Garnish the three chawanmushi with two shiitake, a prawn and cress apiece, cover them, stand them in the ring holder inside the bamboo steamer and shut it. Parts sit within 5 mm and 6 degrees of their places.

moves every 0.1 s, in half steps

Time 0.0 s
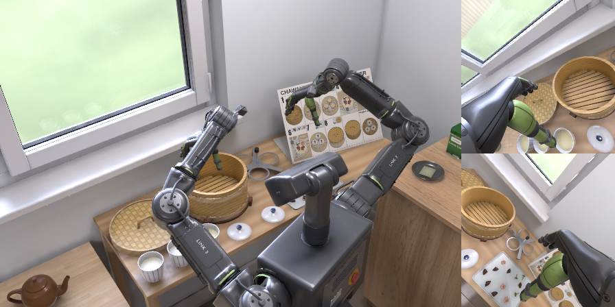C537 R550735609501600500424500565096t515488623i521606624m504606625r487607622l472604602e627726567 L469740563501600500576499435096t515512623i521394624m504394625r487393622l472396602e453717483

R499498497 L499498497
hold
R503504499497502501500
R504518502495506502500 L502498496
R505532504493508501500
R503544503490508502500e502548514
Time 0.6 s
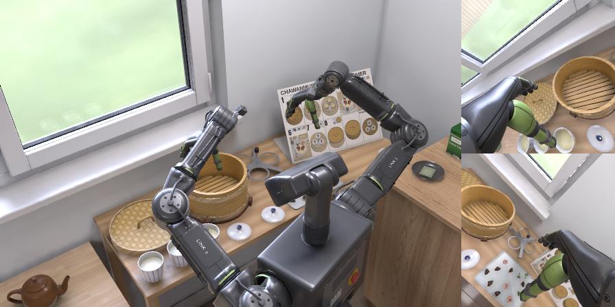C537 R551739610500600497427502568096t515488623i521606624m504606625r487607622l472604602e627731569 L469740563501600500576499435096t515512623i521394624m504394625r487393622l472396602e453717483

R493554501488508503500e498558519
R481562498488510503500e488564526
R468566492487508501500e477568531
R452564485488504501500e464568536
R436560478491502500500e451566540 Le502498501
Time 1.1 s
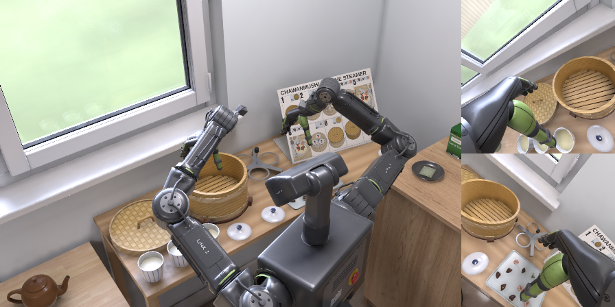C537 R544757608496599485431509572096t515488623i521606624m504606625r487607622l472604602e622748576 L470740563501600500576499435096t515512623i521394624m504394625r487393622l472396602e453717483

R420548468494500499500e436556544
R407536458498496499500e420544545
R405526453503492497500e421526539
R409514448508492497500e423514534
R416502447512492499500e426504528
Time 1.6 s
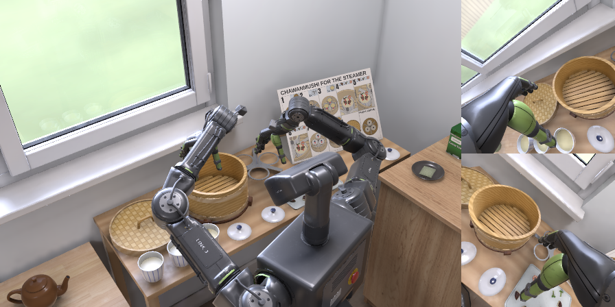C537 R520766598499599485429510569096t515488623i521606624m504606625r487607622l472604602e601759587 L469740563501600500576499435096t515512623i521394624m504394625r487393622l472396602e453717483

R425494447513492499500e426498524
R435490449515494500500e433490518
R449490457513496499500e444484512
R461488465511496500500e461486509
R477490474509496500500e472490505
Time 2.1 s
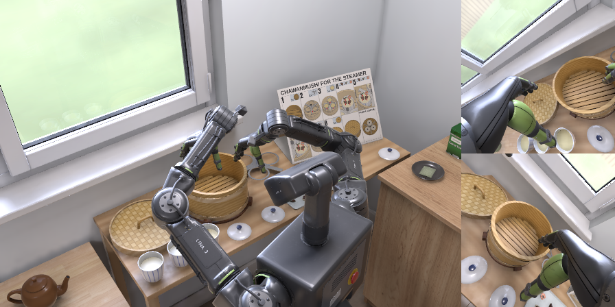C537 R504765586500600497425502566096t515488623i521606624m504606625r487607622l472604602e584756592 L469740563501600500576499435096t515512623i521394624m504394625r487393622l472396602e453717483

R488494483e488496503
R494496493502498501500
hold
hold
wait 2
R502498496
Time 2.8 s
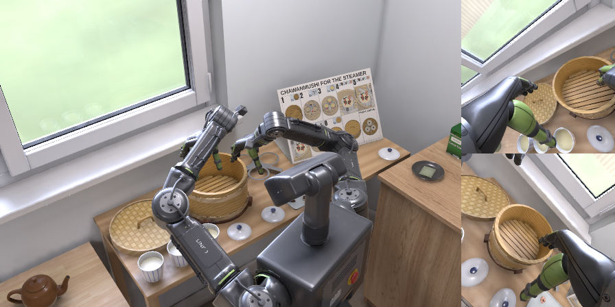C537 R502764585500600500424500565096t515488623i521606624m504606625r487607622l472604602e582755592 L469740563501600500576499435096t515512623i521394624m504394625r487393622l472396602e453717483

hold
R501496494
hold
hold
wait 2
Ri501500500r500489501l500498501
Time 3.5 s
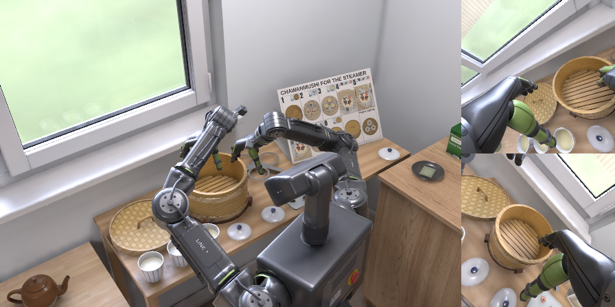C537 R502764584500600500424500565096t515488623i521606624m504606625r487606622l472604602e582755592 L469740563501600500576499435096t515512623i521394624m504394625r487393622l472396602e453717483

Ri502500500m501500500r500458494l502476507
Ri502500500m502500500r502437467l506446496
Rm502500500r503449447l507439468
Rr502476456l504462454
Rr501496479l502488463
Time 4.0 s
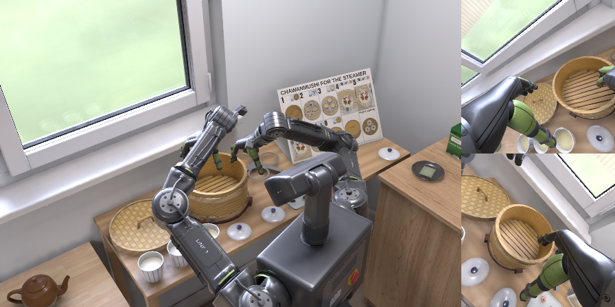C537 R502764584500600500424500565096t515488623i523606624m506606625r490540572l478538570e582755592 L469740563501600500576499435096t515512623i521394624m504394625r487393622l472396602e453717483

Rl500500484
Rt500501500i501499500m500499500r500501495l501500494
R509504504500510500500t500512501i501485501m500488500r500501496 L491502485e489496486
R521514512500524500500 L479510464e472492465
R536526523501540498500t500514501i500487500m500488500 L462520439e450500445
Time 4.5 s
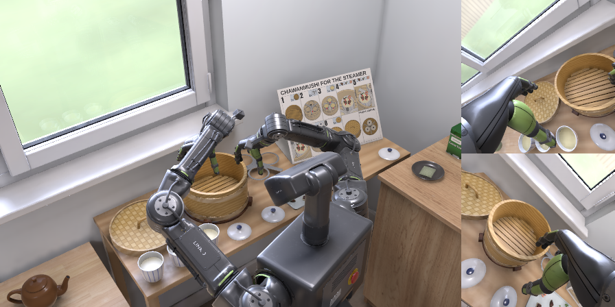C537 R505766587500600500433500574080t515499624i524591625m506596625r490540567l479539559e584755592 L466742558500600500576500435096t515512623i521394624m504394625r487393622l472396602e450716479

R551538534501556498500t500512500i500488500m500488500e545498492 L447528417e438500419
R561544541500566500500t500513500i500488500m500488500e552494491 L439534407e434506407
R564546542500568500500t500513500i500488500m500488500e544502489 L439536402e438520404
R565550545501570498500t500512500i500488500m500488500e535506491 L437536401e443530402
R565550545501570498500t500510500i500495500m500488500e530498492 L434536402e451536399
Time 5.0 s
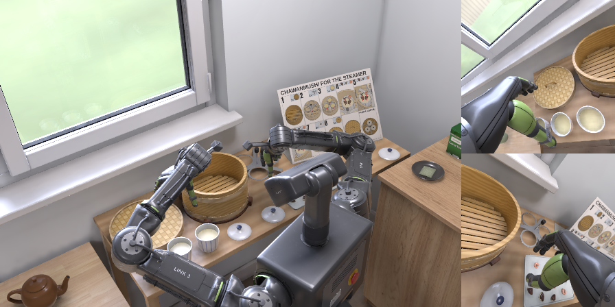C537 R522780599500600499490501599043t515517624i524574625m506577625r490540567l479539559e595755590 L449752533500600501576500435096t515512623i521394624m504394625r487393622l472396602e432720453

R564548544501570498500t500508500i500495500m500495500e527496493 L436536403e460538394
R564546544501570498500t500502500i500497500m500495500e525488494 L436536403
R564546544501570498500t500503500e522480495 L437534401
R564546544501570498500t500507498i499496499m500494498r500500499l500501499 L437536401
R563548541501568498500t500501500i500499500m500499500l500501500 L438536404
